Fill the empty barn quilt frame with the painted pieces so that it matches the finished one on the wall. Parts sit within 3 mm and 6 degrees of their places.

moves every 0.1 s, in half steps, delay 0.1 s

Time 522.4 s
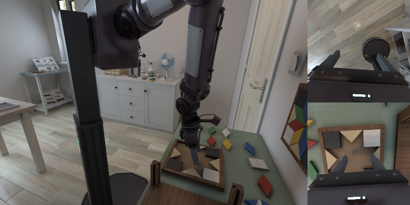C520 R547601368523597492467501406067e524469329 L463554555500600500555500416110e396455553

R599500504503494507500
R599500504503494507500
R600500505502496508500
R599500507502496508500
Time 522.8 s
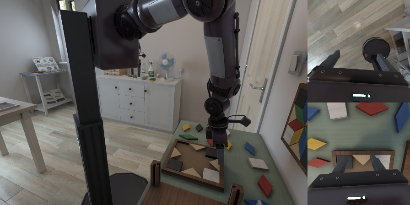C520 R570601369517598495470500405067e528475331 L463554555500600500555500416110e395455553

R598500506503496507500
R597502503503494507500
R594504503503494507500
R582504504501496506500
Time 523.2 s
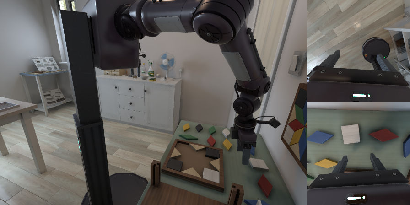C520 R592601370511599498474501403067e535485336 L463554555500600500555500416110e395455553

R563506504499498504500
R538504501
R513500499500500500500
hold
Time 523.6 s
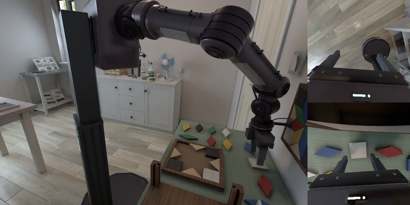C520 R604603371508600498475500403067e542493344 L464554555500600500555500416110e395455553

hold
hold
R500514500
R500530500498500499500
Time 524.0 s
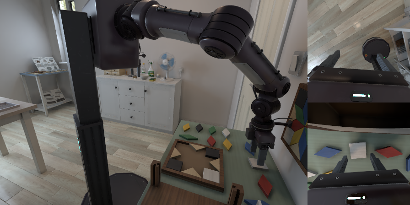C520 R604603371508600498475500403067e542493344 L463554555500600500555500416110e395455553

R497532501
R498524499
R497514501
hold
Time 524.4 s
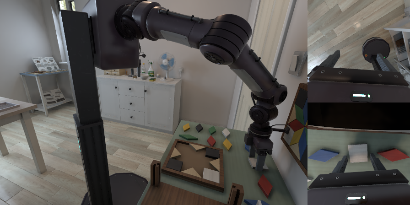C520 R604610371508600498475500403067e543496347 L464554555500600500555500416110e395455553

hold
R498498499500500500482
hold
R499498502
hold
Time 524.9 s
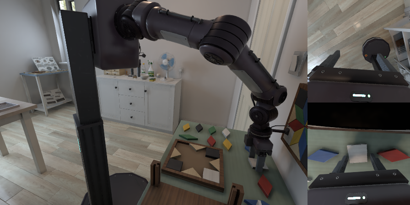C520 R604610371508600498475500403067e543497347 L463554555500600500555500416110e395455553

hold
hold
R498494499
R498474499500498500494
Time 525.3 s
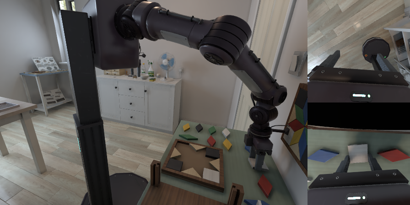C520 R604610371508600498475500403053e543497347 L463554555500600500555500416110e395455553

R494454501500494500500
R481448504500482500500
R464456510500470500500
R451472515500464500500
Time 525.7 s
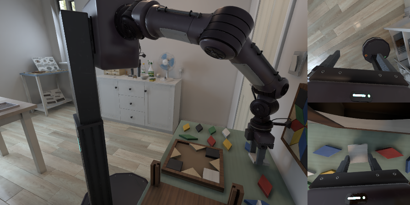C520 R602602371508600498482500402053e541492343 L464554555500600500555500416110e395455553

R439490519500462500500
R432500522500462500500
R432500522502464501500
R432500522502464501500
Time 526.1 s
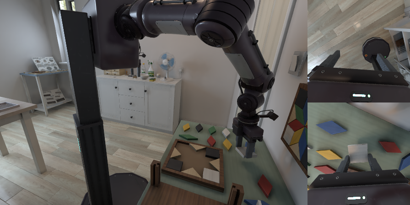C520 R590599375509600500510499401053e536486337 L463554555500600500555500416110e395455553

R433500520500464500500
R432500519500462500500
R432500522500462500500
R432500522500464500500
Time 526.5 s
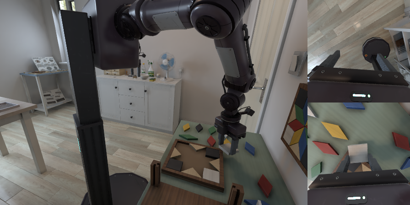C520 R576599380508600503538500407053e533481334 L463554555500600500555500416110e395455553

R431500521500464500500
R432500519502464501500
R433500520502462501500
R433500520500462500500
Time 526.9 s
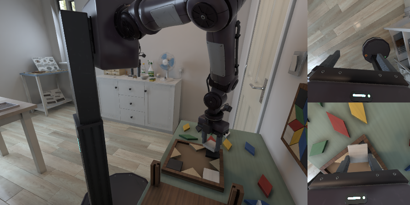C520 R561599385507600506562500421053e531478333 L463554555500600500555500416110e395455553

R432502522500464500500
R433500520500464500500
R432500519500464500500
R436502520500464500500
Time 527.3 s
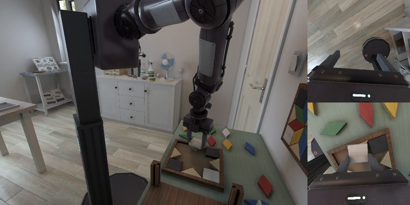C520 R546600389505600507582500442053e530477332 L463554555500600500555500416110e395455553

R443504517500468500500
R459514511500480500500
R475522505500492500500
R491516503
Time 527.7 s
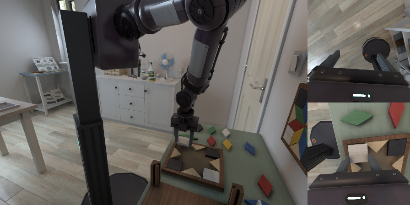C520 R535601393503600508592500462053e530479332 L463554555500600500555500416110e395455553

hold
hold
hold
hold
hold
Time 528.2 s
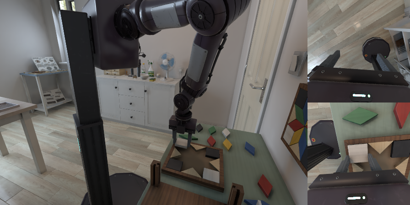C520 R533603393503600508593500463053e531481333 L463554555500600500555500416110e395455553

R499500497
hold
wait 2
R501500496
R502502494
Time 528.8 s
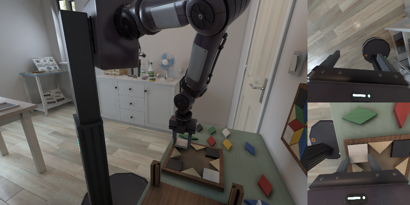C520 R534604393503600508593500463053e531481333 L463554555500600500555500416110e395455553

R501506496
R498508499
R497506501
R497504501
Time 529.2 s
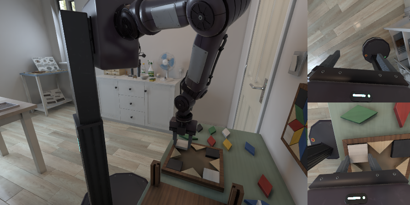C520 R534605393503600508593500463053e531481333 L463554555500600500555500416110e395455553

R497504501
R498504499
hold
hold
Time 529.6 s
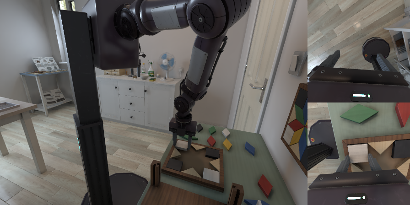C520 R534606393503600508593500463053e531482333 L463554555500600500555500416110e395455553

hold
R499500502502500501510
R499500502502500501505
hold
R498498499
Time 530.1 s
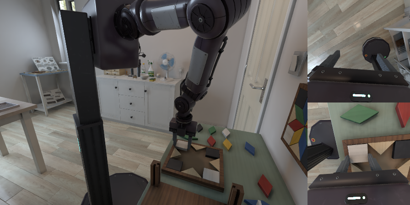C520 R534606393503600508593501463053e532482333 L463554555500600500555500416110e395455553

hold
hold
R504490498
R516470498501502498500
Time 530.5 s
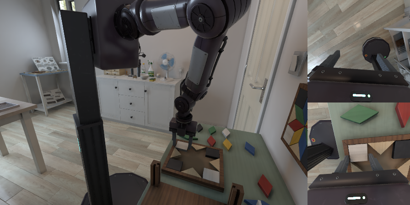C520 R534606393503600508593501463058e531482333 L463554555500600500555500416110e395455553

R542466502502504497493
R577480501504506498500
R600494502506506499500
R609500503507508497500
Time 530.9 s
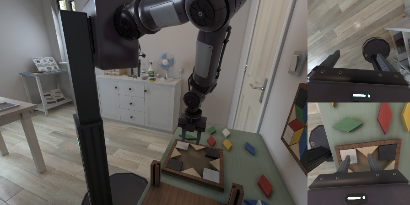C520 R546601393505599511591500460051e531479333 L463554555500600500555500416110e395455553

R609500503507508497500
R607498502507508497500
R606498504505508496500
R606498504505508496500e528530526
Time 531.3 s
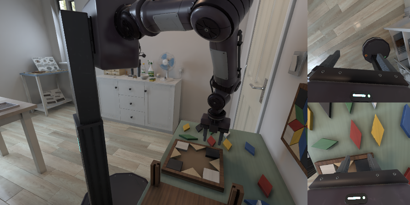C520 R571601394507599515589501454051e534483335 L463554555500600500555500416110e395455553

R606498504506508494500e530526530
R610498505506508494500
R604502503505508496500
R601502503505508496500
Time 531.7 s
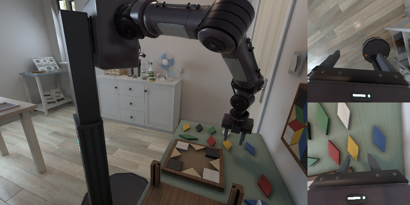C520 R595601395511598519586501449051e540489341 L463554555500600500555500416110e395455553

R590502503505506496500
R568504503505504496500
R540504501502504497500
R516500498
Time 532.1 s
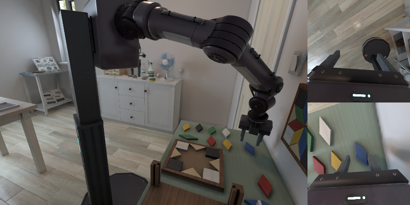C520 R613602396513597522584501445051e546496350 L464554555500600500555500416110e395455553

hold
hold
hold
R498516499
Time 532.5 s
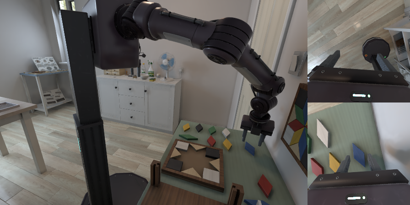C520 R614602396514597522583501445051e546497351 L463554555500600500555500416110e395455553

R498532499
R497532501498500499500
R498524499
R497514501
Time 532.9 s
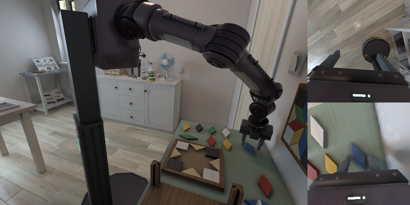C520 R614608396514597521583500445051e547500353 L464554555500600500555500416110e395455553

hold
hold
R498498499500500500482
hold
hold
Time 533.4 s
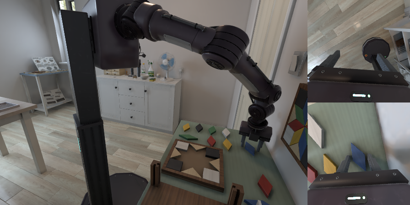C520 R614610396514597521583500445051e547501354 L463554555500600500555500416110e395455553

hold
hold
hold
R497494501
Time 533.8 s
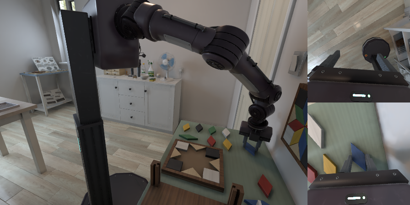C520 R614610396514597521583500445037e547501354 L463554555500600500555500416110e395455553

R497474501500500500495
R496452499500498500500
R483446503500492500500
R468454508500482500500
